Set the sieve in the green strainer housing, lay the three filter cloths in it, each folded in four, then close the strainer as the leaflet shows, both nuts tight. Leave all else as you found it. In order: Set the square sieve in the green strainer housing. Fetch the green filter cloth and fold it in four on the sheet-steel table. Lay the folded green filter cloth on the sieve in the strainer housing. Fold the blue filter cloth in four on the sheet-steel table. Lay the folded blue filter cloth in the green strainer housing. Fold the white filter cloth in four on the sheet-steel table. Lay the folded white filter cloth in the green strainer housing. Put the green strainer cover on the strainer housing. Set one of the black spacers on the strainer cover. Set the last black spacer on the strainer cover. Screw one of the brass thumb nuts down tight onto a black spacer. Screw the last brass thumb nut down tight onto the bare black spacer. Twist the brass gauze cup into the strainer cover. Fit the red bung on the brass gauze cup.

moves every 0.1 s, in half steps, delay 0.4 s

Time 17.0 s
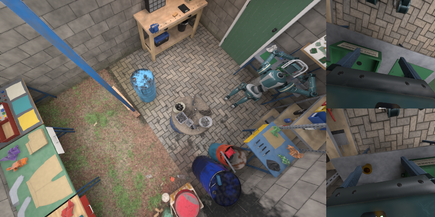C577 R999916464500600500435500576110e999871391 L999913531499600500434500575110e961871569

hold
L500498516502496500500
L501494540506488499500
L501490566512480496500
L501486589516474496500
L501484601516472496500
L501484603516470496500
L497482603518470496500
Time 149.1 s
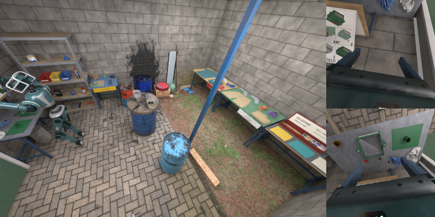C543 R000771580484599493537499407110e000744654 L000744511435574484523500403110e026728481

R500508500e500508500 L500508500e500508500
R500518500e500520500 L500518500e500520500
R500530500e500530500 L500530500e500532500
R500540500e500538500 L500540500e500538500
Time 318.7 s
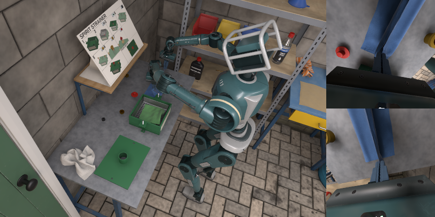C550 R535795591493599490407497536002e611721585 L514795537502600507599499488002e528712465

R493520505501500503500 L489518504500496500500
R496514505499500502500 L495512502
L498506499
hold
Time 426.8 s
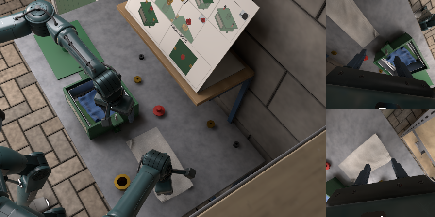C558 R519769350517598512514510401060e472694280 L479753402508599512407503537079e421692447

R494514548491478508500 L464504555495530507500
R487518555493480507500 L463506559499530504500
R483522558493480507500 L461508559500532500500e454500552
R483524556493482507500 L464510555500530500500e458498543
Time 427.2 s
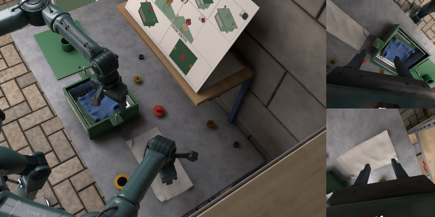C558 R519770359510599507530504405060e476695291 L472751413502600502417501556079e415694459

R484522549495486507500 L468510550500526502500
R486520537497490505500 L476506538500520502500
R490512526498494502500 L482502527500514500500
R496506513 L490502514
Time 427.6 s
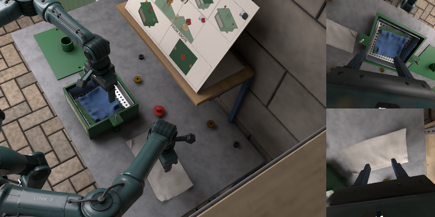C558 R516774371503600502544501410060e479697305 L463753425501600500434501575079e405695470

hold
R500500500
hold
R500500500 L499500504
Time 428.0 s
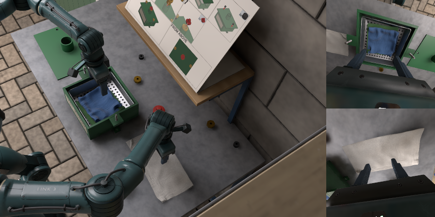C558 R513778378500600500550500413060e479700315 L458754433500600500444500583079e398695477

R500502500 L489498520
R500506500 L476498540500502500500
R500510500 L463496561
R500514500500498500500 L454496577
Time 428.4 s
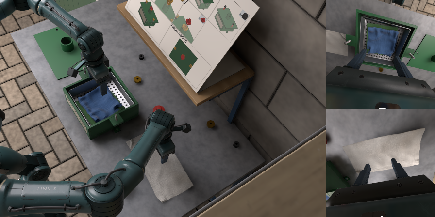C558 R513778378500600500550500413060e479700315 L458754433500600500444500583079e398696477

R500514500 L451496581e425492539
R500514500 L451496581500502500500
R500514500 L451496583
R500514500 L451500583
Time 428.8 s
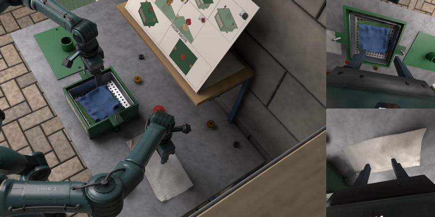C558 R513779378500600500550500414060e479701316 L452754443500600500445500584079e390696482

R500512500 L453504583502502502500
R500514500 L455506582
R500514500 L455508584
R500514500 L455512584500502500500
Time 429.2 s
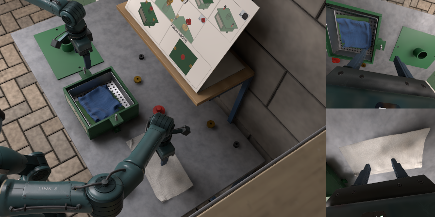C558 R513783378500600500551500414060e479703316 L440753462500600499446501584079e373695490

R500514500 L457514584e446502503
R500514500 L457514584e449498500
R500512500 L458522580
R498512500 L461536573500502500500
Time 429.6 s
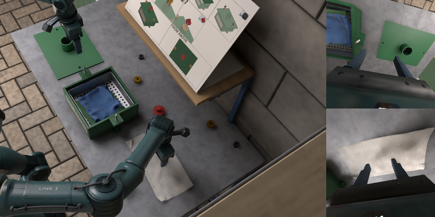C558 R513786378500600500551500414060e479704317 L430754480500600500447500585079e357697493

R498512500 L469550560
R500512500 L477556544
R502510500 L484550529
R500506500 L491538518
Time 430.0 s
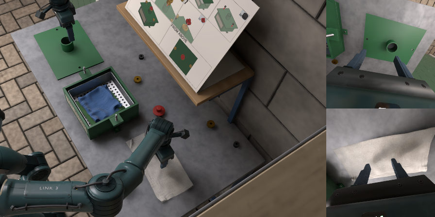C558 R513789378500600500551500414060e479706317 L420759498500600500448500585079e346698493

L495520509
hold
hold
hold
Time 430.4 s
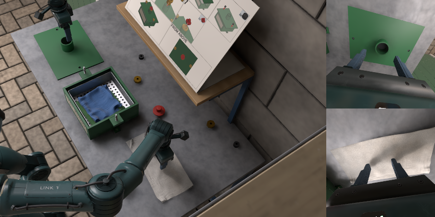C558 R513791378500600500551500414060e478707318 L415770507500600500448500586079e343700493

R502502500
R502506500
R500508500
R498508500
R500508500
R500508500
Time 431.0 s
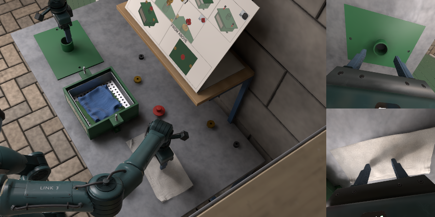C558 R513791378500600500551500414060e478707318 L415772508500600500448500586079e343701493

R500508500
R500508500
hold
hold
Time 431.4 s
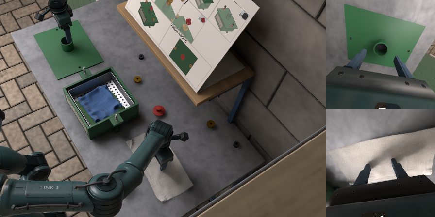C558 R513793378500600500551500414060e478709319 L415772508500600500448500586079e343701493

R498508500500500500497
hold
R498508498500500502497
hold
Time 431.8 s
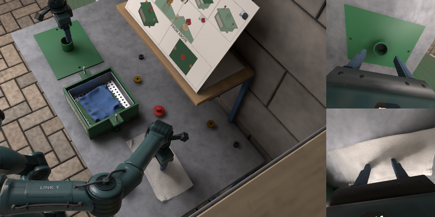C558 R513793378500600500551500414060e478709319 L414772508500600500448500586079e343701493

R500508498500500500497
hold
R498508500500500502497
hold
